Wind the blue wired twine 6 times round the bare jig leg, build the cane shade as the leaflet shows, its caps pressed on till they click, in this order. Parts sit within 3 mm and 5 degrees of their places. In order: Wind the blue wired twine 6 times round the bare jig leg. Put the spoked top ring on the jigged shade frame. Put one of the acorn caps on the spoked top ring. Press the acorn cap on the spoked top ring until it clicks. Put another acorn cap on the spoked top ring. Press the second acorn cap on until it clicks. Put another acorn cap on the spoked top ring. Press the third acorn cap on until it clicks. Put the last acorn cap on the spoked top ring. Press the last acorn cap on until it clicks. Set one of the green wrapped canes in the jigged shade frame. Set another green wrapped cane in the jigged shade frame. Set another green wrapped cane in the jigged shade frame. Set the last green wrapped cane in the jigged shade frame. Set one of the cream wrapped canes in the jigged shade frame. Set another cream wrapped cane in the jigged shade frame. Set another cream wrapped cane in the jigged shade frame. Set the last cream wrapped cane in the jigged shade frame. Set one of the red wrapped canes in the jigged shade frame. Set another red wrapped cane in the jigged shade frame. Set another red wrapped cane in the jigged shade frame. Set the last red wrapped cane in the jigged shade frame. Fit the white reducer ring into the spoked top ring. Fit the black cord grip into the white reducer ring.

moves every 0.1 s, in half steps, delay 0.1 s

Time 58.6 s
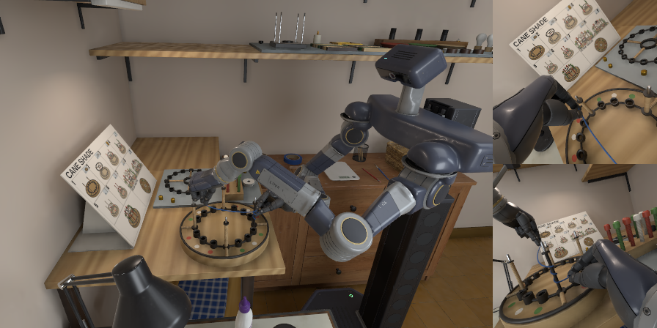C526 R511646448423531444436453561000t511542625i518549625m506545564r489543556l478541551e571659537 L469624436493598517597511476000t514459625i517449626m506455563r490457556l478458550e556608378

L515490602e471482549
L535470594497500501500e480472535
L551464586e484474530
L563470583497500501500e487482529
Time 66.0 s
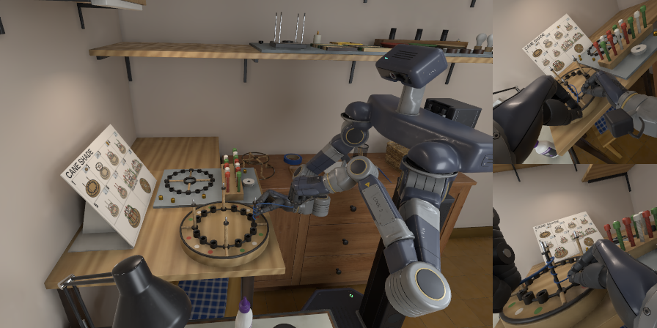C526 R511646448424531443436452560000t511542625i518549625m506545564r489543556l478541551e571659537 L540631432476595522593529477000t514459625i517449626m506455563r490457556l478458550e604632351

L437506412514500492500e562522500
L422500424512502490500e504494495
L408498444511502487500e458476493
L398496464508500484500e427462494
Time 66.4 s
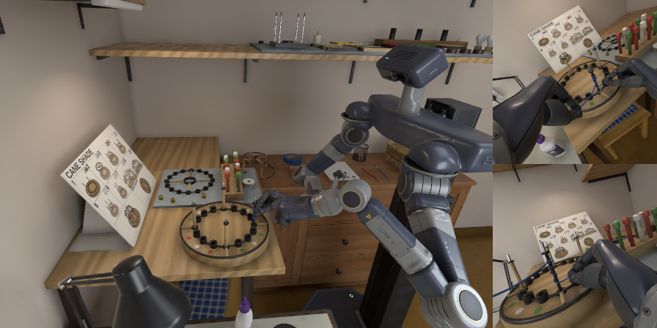C526 R511646448424531444436452560000t511542625i518549625m506545564r489543556l478541551e571659537 L525632414482593532595525479000t514459625i517449626m506455563r490457556l478458550e608632350

L398484487504500482500e404446500
L400470509500500483500e391436510
L404470532496502483500e383430526
L408482551492502482500e386428541
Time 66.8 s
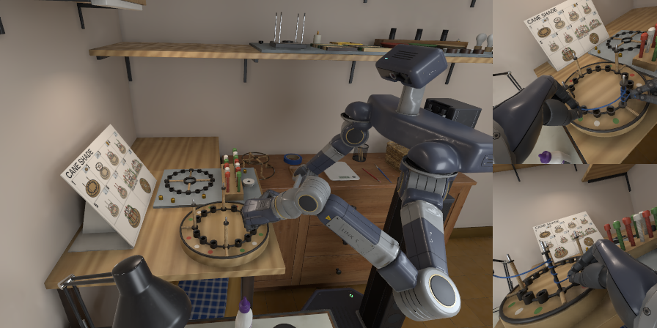C526 R511646448423531444436452561000t511542625i518549625m506545564r489543556l478541551e571659537 L502628412496594535597512479000t514459625i517449626m506455563r490457556l478458550e585619352

L419502568489500483500
L431516581484500485500
L450520592480502490500
L471516600477502493500e429458574
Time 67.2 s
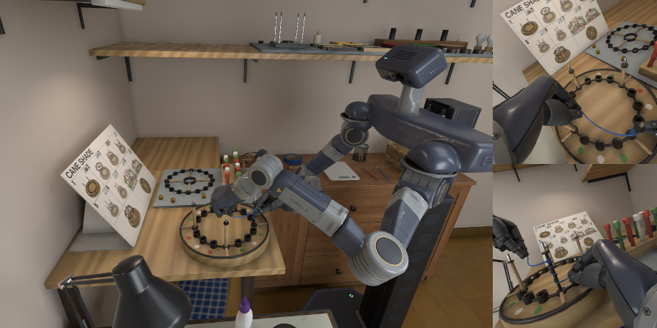C526 R511646448423531444436453561000t511542625i518549625m506545564r489543556l478541551e571659537 L485629427509596526597497477000t514459625i517449626m506455563r490457556l478458550e564608367

L495500603475500497500e441452572
L514480599476500502500e454450566
L515480563486502503500
L507492522495500502500
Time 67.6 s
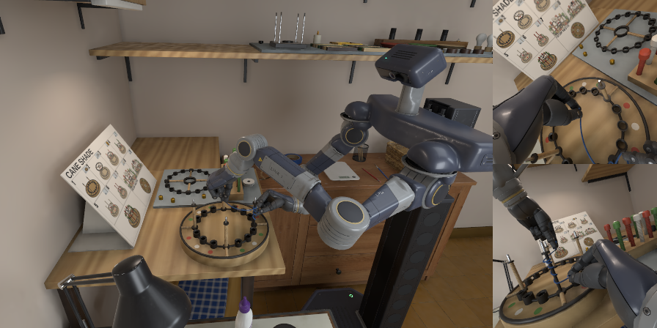C526 R511646448424531443436453561000t511542625i518549625m506545564r489543556l478541551e571659537 L485629448511599509597491476000t514459625i517449626m506455563r490457556l478458550e554598380

L502500501
hold
hold
hold
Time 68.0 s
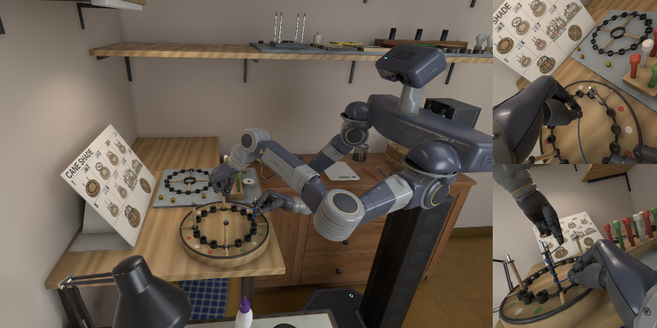C526 R511646448423531444436453561000t511542625i518549625m506545564r489543556l478541551e571659537 L485628448510599508597492477000t514459625i517449626m506455563r490457556l478458550e554598380

hold
Le497522507
Le495534513
L510496512497502501500e494528517
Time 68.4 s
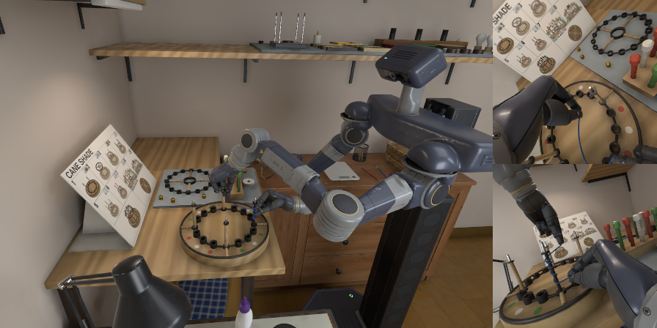C526 R511646448424531443436453561000t511542625i518549625m506545564r489543556l478541551e571659537 L485628448510599508597492477000t514459625i517449626m506455563r490457556l478458550e553602381

L535482543488502508500
L561478570482502514500
L578496572482502519500
L590514557486504520500e495498513
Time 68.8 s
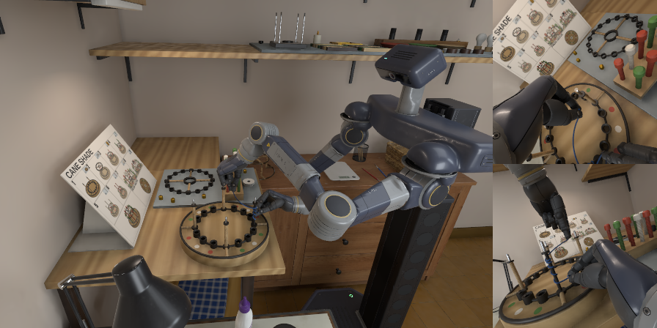C526 R511646448423531443436453561000t511542625i518549625m506545564r489543556l478541551e571659537 L494626458503600499597497476000t514459625i517449626m506455563r490457556l478458550e551601386

L599506533491504524500e503498493
L604492507496504526500e510494478
Re498502499 L605490482503502525500e521504456
L598498460510502523500e535518436
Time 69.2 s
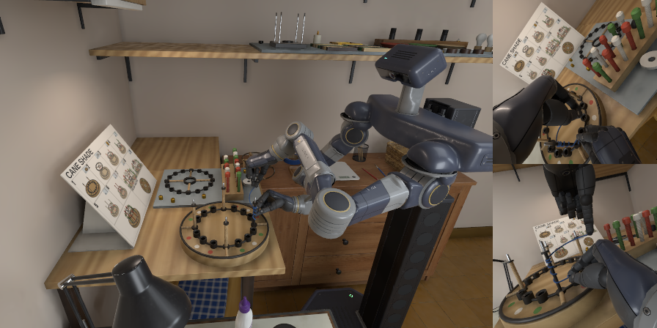C526 R511646448424531443436453561000t511542625i518549625m506545564r489543556l478541551e571658537 L514626463483598495595515473000t514459625i517449626m506455563r490457556l478458550e553600381

L587514439516504521500
L571522424519504518500
L550524414524504511500e631598391
L530520409526504505500e672634411
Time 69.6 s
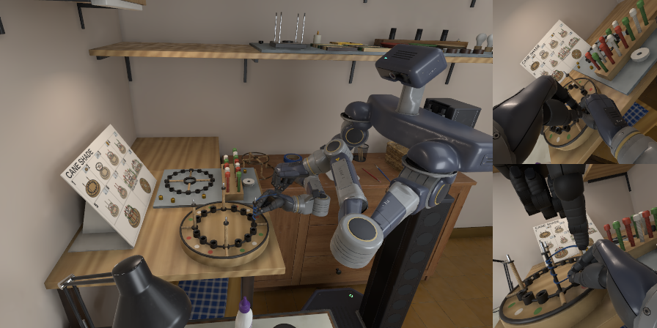C526 R511646448424531443436453560000t511542625i518549625m506545564r489543556l478541551e571659537 L531629450468594508591533474000t514459625i517449626m506455563r490457556l478458550e573615360

L506510404525502501500e688640449
L483502404527502497500e672596479
L457500411528504489500
L438498421525504484500
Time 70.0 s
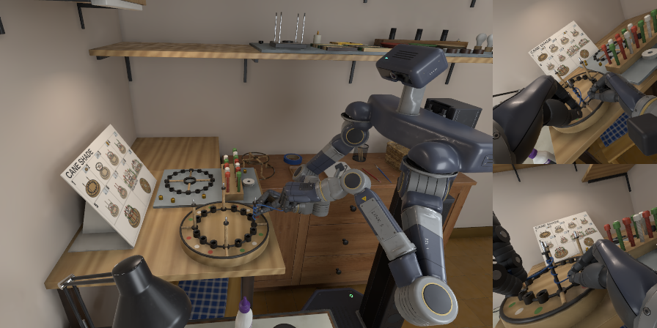C526 R511646448424531443436452560000t511542625i518549625m506545564r489543556l478541551e571659537 L530631429469591528591537480000t514459625i517449626m506455563r490457556l478458550e608636352

L423496439521504478500
L412494461517504472500
L411482488508504469500e402432493
L413470510499504468500e385414504
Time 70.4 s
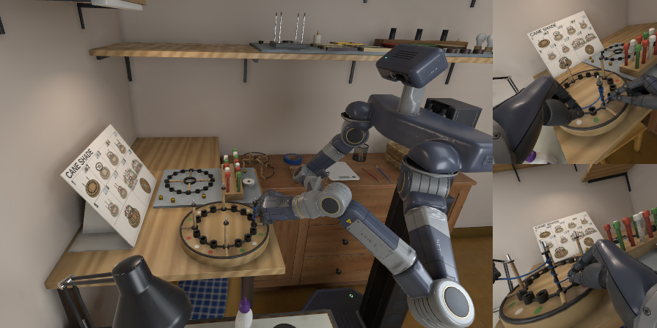C526 R511646448423531444436452561000t511542625i518549625m506545564r489543556l478541551e571659537 L513630418487590543596522481000t514459625i517449626m506455563r490457556l478458550e596627350

L419468534492502469500e379410525
L428478550485502473500e385416544
L441494561477504476500e397424557
L452510570473504481500e411436567
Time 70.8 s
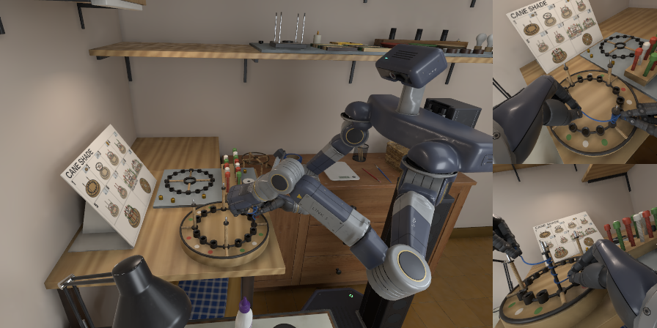C526 R511646448423531444436453561000t511542625i518549625m506545564r489543556l478541551e571659537 L496625426510593535597498477000t514459625i517449626m506455563r490457556l478458550e571608360

L471518577469502491500e424448572
L489520581467504498500e440454567
L508516580466504504500
L527508576468504511500
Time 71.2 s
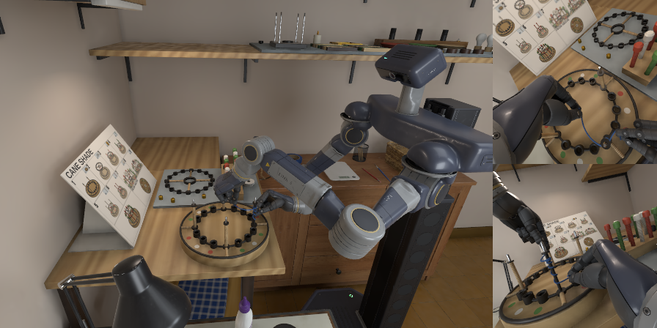C526 R511646448424531443436453561000t511542625i518549625m506545564r489543556l478541551e571659537 L491630442518598512596486476000t514459625i517449626m506455563r490457556l478458550e557597374

L545502568471504519500
L557498558476504525500
L568494541481504527500e496474509
L574490526488506532500e505478493
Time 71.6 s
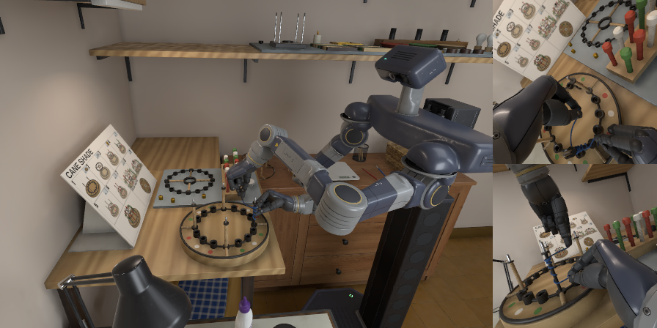C526 R511646448424531443436453561000t511542625i518549625m506545564r489543556l478541551e571659537 L501630455502600491597496476000t514459625i517449626m506455563r490457556l478458550e554591380

L576494507496504533500e515486478
L577500493505504532500e524500458
L572506474512506530500
L564508460520506527500
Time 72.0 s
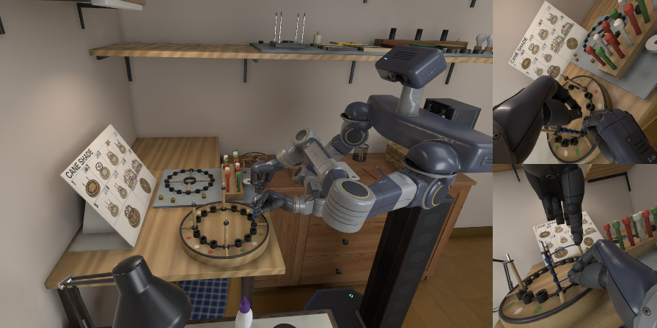C526 R511646448424531443436453561000t511542625i518549625m506545564r489543556l478541551e571659537 L516629455476597491594520472000t514459625i517448626m506455563r490457556l478458550e560590371

L552508447525504520500
L538502438529504515500e608560400
L523502434531506508500e637558402
L506502432533506502500e652552420
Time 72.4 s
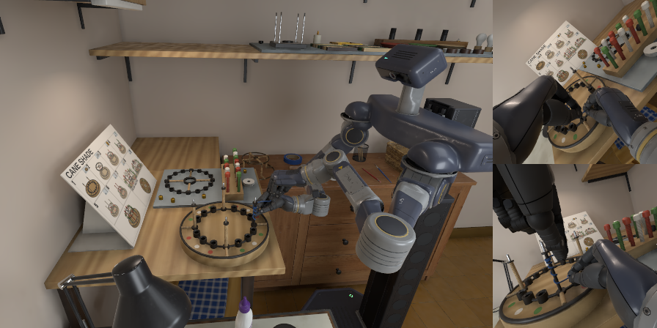C526 R511646448424531443436453560000t511542625i518549625m506545564r489543556l478541551e571659537 L525630443463592512589539475000t514458625i517449626m506455563r490457556l478458550e583603350

L489500434532504495500
L474500439530504488500
L459498450529506481500
L449498459524506475500
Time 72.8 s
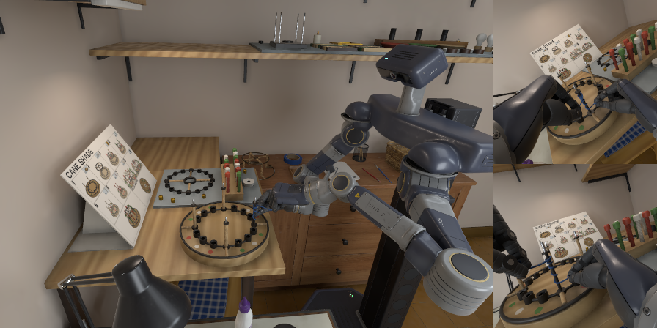C526 R511646448423531444436452561000t511542625i518549625m506545564r489543556l478541551e571659537 L522631430469589535590539482000t514458625i517449626m506455563r490457556l478458550e605604342

L444498473516504470500
L440498488510504467500
L443496504502504467500e422466526
L449496515497504469500e420466530
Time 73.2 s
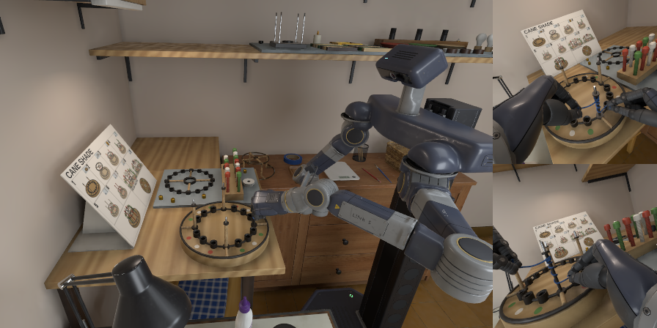C526 R511646448423531444436452561000t511542625i518549625m506545564r489543556l478541551e571659537 L509631425491589545597519482000t514459625i517449626m506455563r490457556l478458550e594595345

L471496515496504482500
hold
hold
hold
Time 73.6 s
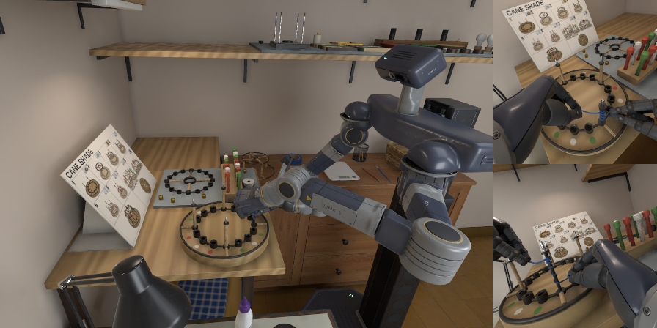C526 R511646448424531443436453561000t511542625i518549625m506545564r489543556l478541551e571659537 L504630427503590543598507479000t514459625i517449626m506455563r490457556l478458550e588593348

hold
hold
L500500504
hold
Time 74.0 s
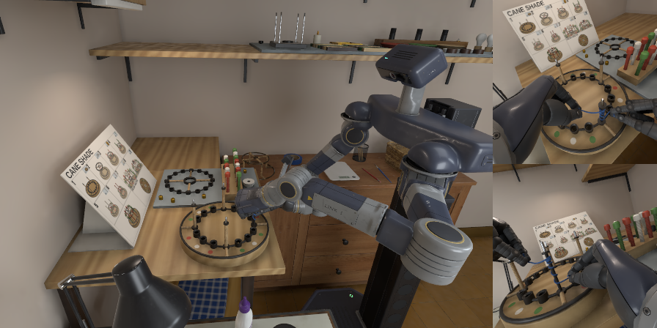C526 R511646448424531443436453561000t511542625i518549625m506545564r489543556l478541551e571659537 L504630427503590543598507479000t514459625i517449626m506455563r490457556l478458550e588593348

L501500503
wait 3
Rt505511497i501493497r500499501l500500501 Lt502481493i503518492m500500501r500500501l500500501
Rt504501499i499502500m500500502r501498503l501498502 Lt502493497i501507497m500501505r500501502
Rt504490500i498513501m500499504r501498507l500499504 Lt501505499i499494500m500499507r500502505l501502505
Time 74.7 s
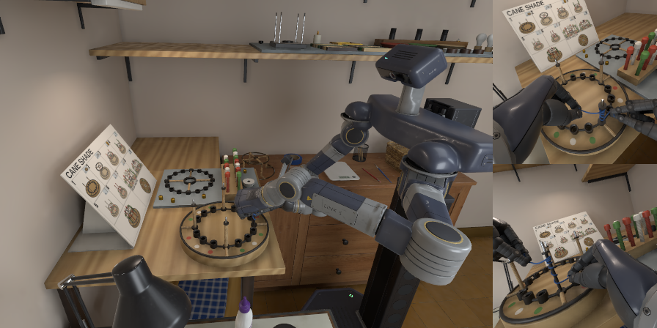C526 R511646448424531444436452561000t511542625i518549625m506545564r490542557l478541552e571659537 L504631427503590543598507479000t514459625i517448626m506456564r490457557l478458551e587593348

Rt505488499i498516501m500500508r500499505l501499505 Lt501510499i498490500m500501509r500502509l501503508
Rt505485499i497518500l500499504 Lt501511499i498489499m500501507r500502507
Rt503489499i498509500m500501504r500500502l500500502 Lt501509499m500500502
Rt502492499i499503500m500500502r500500502l500500502 Lt500503500i499497500m500500502r500500502
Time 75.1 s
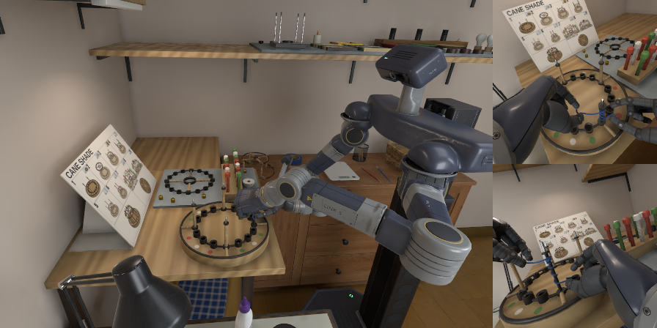C526 R511646448423531444436452561013t515528624i515566625m506545572r490541563l478539557e571659537 L504631427503590543598507479007t515469624i515438625m506456573r490460565l479461559e587593348

Rt500499500i500499500r500500502
Rt499502500r500500502 Lt500498501
Ri500499500m500499501l501500501 Li500501500
R512492509t499502500 L503488499t500499500
R529482524m500499501r500499501l500500501 L504470491
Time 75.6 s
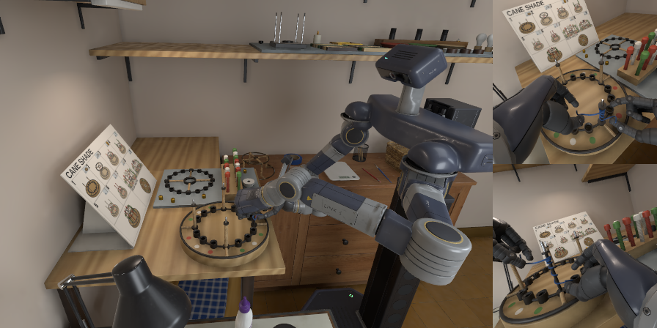C526 R511646448424531444436452560013t515527624i515566625m506544573r490541565l479539558e571659537 L504630427503590543598507479007t515469625i515437625m507456574r490459566l479461559e588593348

R540474536505498498500t500501500 L506458485
R535468543511494493500e502484546 L508454484498500499500
R522468545517488489500e490472554 L518460481496502500500
R509470544523486485500e488468555 L531468480496504500500
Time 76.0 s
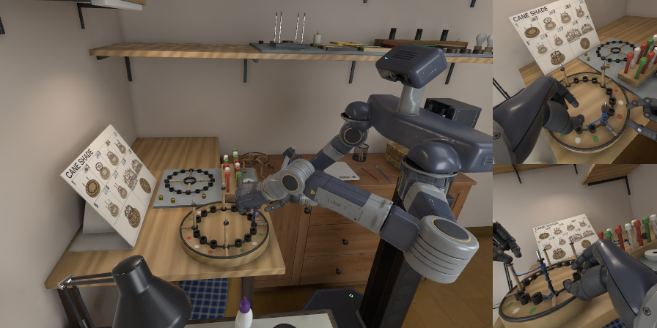C526 R519640456427537443432452555012t515528624i515566625m506543574r490540566l478539559e572656547 L505622424503590542598507479007t515469625i515438625m506456574r490459566l479461559e591589346

R505468543527484485500 L545474478493504502500
R503466542527484485500 L559480475490506503500e548484486
R503468542528484483500 L570482473489508502500e559486484
R503468542530482483500 L575482471489508502500e563490487
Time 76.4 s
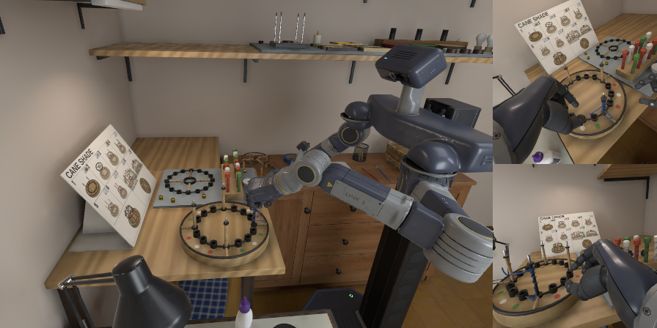C526 R520634465439556444421451537012t515528624i515566625m506543574r490540566l478540559e569647558 L516617418503593537597507475007t515469625i515438625m506456574r490459566l479461559e602586343

R503468542530482483500 L578484469487508501500
R503470542528484483500 L578484469487508501500
R504470540528484483500 L578482469489510502500
R504470540528482483500 L580482468489510502500e571506499
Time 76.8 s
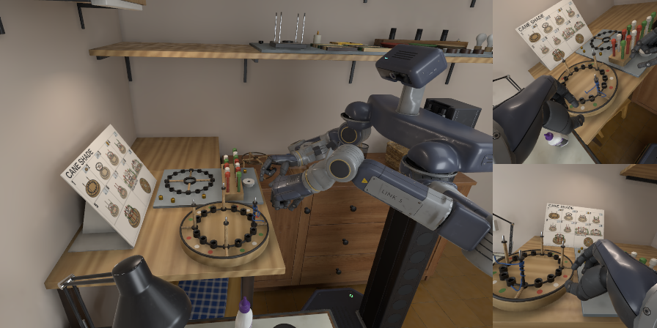C526 R521628475455575452411456515012t515528624i515566625m506543574r490540566l478540559e565633568 L533613410502596527595506469007t515469625i515438625m506456574r490459566l479461559e618587341

R505470538529482481500 L580484468487508501500e574504502
R504470540529484481500 L580484470487508501500e573508506
R504472540528484483500 L578484469487510501500
R505472538528482483500 L578484469487510501500e553538507
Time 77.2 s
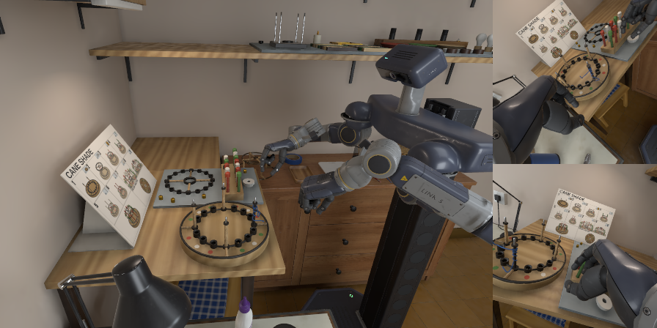C526 R522622484471589465406467495012t515528624i515566625m506543574r490540566l478540559e564617576 L550610403502598517593505462007t515469625i515438625m506456574r490459566l479461559e635589342

R503472537529482481500 L578482468489510500500e531564503
R503472537529482481500 L578482468489508500500e512578502
R503472537528482483500 L576484469487508501500e513564505
R505472538528484483500 L573486470487508501500e522542510
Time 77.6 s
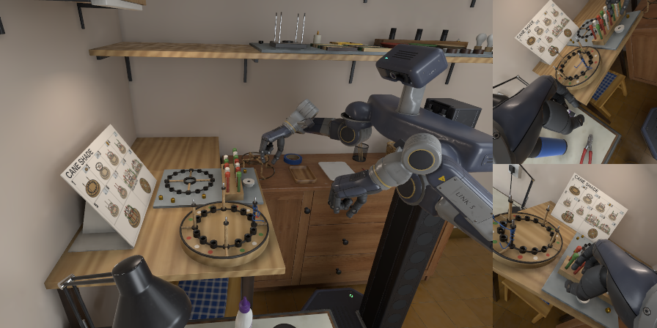C526 R523616493488598483404484476012t515528624i515566625m506543574r490540566l478540559e564604579 L567606395500600508590503456007t515469625i515438625m506456574r490459566l479461559e641604343

R506474536525486486500 L567486476489508500500e512532509
R505480527519488488500 L555488480492506499500e502526505
R502488518512492492500 L535492486496504499500e505514504
hold
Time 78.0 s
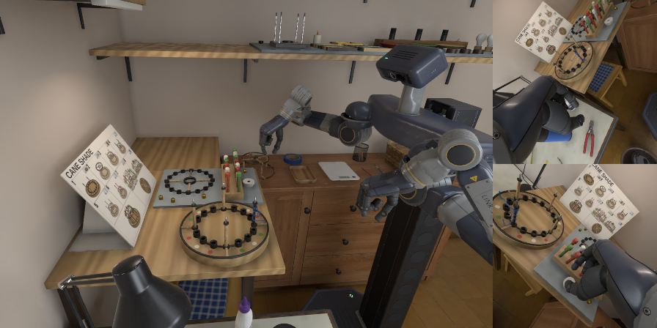C526 R524611501499600499406498465012t515528624i515566625m506543574r490540566l478540559e563596579 L580604389499600500588501452007t515469625i515438625m506456574r490459566l479461559e644610345

R501498503
R502498501500500500500
hold
hold
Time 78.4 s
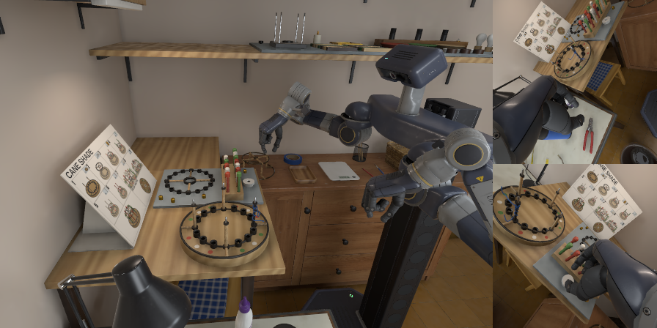C526 R524611501500600500407500464012t515528624i515566625m506543574r490540566l478540559e563596579 L581604389500600500587500451007t515469625i515438625m506456574r490459566l479461559e644610345

hold
R504500501 L503498499
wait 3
Rt500499500i500502500m500500501
Rt500491502i500512502m499501510
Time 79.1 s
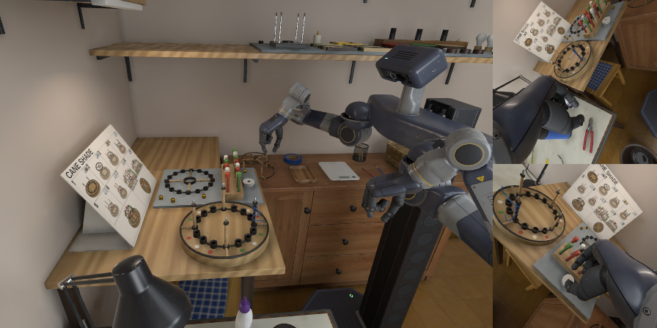C526 R524611501500600500407500464012t515528624i515566625m506543574r490540566l478540559e563596579 L581604389500600500587500451007t515469625i515438625m506456574r490459566l479461559e644610345

Rt500477502i502525502m498509532
Rt500468500i505533499m498542547
Rt500468497i505526497m499555540
Ri506517497m502548520
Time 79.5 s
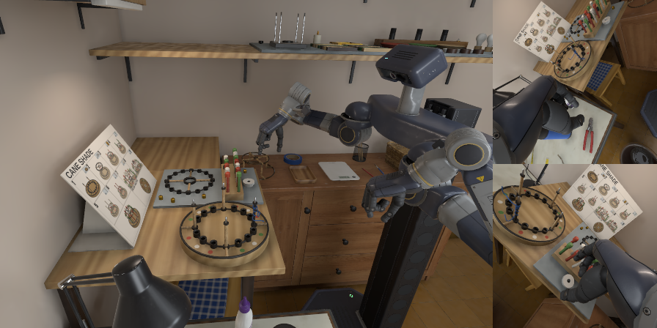C526 R524611501500600500407500464074t515498625i519598626m504576622r490540566l478540559e563596579 L581604389500600500587500451007t515469625i515438625m506456574r490459566l479461559e644610345

Ri505508498m502529503
Rm502513499
hold
Rm500503500 B500500501
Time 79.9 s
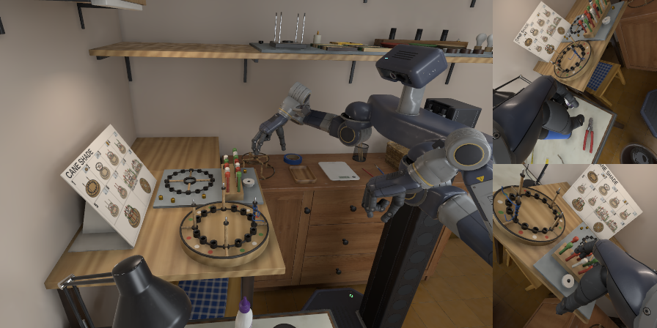C526 R524611501500600500407500464096t515488623i524606624m506605625r490540566l478540559e563596579 L581604389500600500587500451007t515469625i515438625m506456574r490459566l479461559e644610345

B502500509
B504499524
R501500498 L503500499 B506498539
B509498552
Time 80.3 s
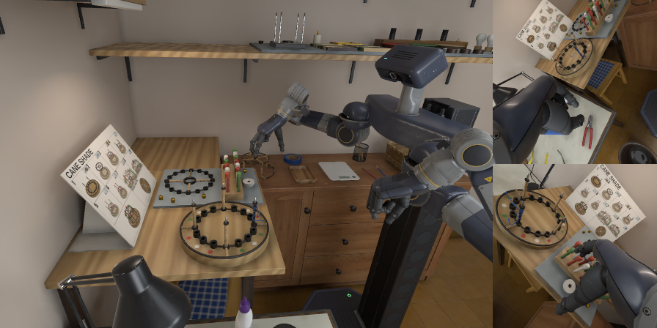C526 R521611494500600499409500458096t515488623i524606624m506607625r490540566l478540559e554596574 L585604385500600500590500457007t515469625i515438625m506456574r490459566l479461559e651610346

B511499561
B511498567
B511498569
B511498567
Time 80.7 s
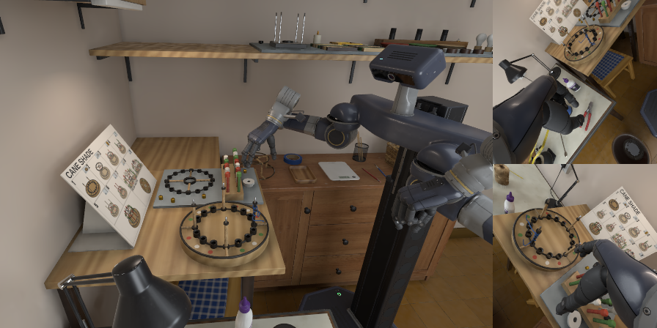C526 R513611470500600500419500441096t515488623i524606624m506607625r490540566l478540559e530596556 L597604377500600500597500476007t515469625i515438625m506456574r490459566l479461559e671610352

B511498561
B509499551
B507499539
B504499524
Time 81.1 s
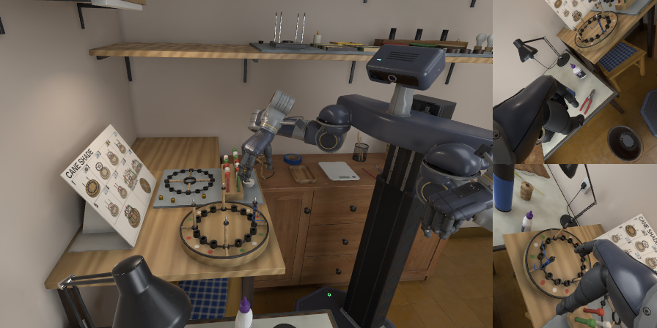C526 R510611451500600500430500429096t515488623i524606624m506607625r490540566l478540559e514596538 L609604372500600500600500492007t515469625i515438625m506456574r490459566l479461559e685610359

B501500509
hold
hold
hold
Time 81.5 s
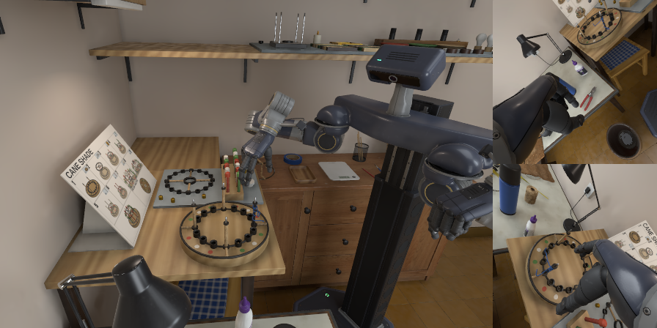C526 R511611449500600500431500427096t515488623i524606624m506607625r490540566l478540559e512596536 L611603372500600500600500494007t515469625i515438625m506456574r490459566l479461559e686610360

hold
hold
hold
hold
hold
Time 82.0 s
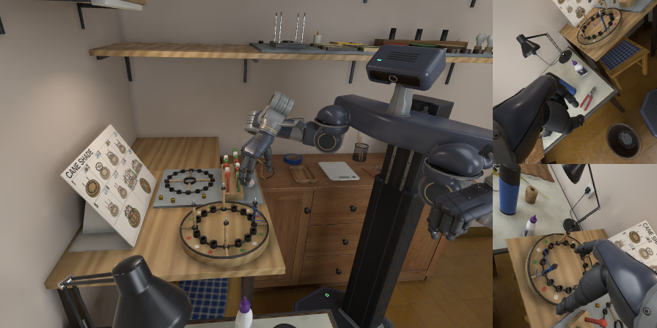C526 R510611449500600500431500428096t515488623i524606624m506607625r490540566l478540559e512596536 L610604372500600500600500494007t515469625i515438625m506456574r490459566l479461559e686610360

hold
hold
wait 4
R495494509t500510501i500490501m500495500
R485492518t500517501i500483501m500488500
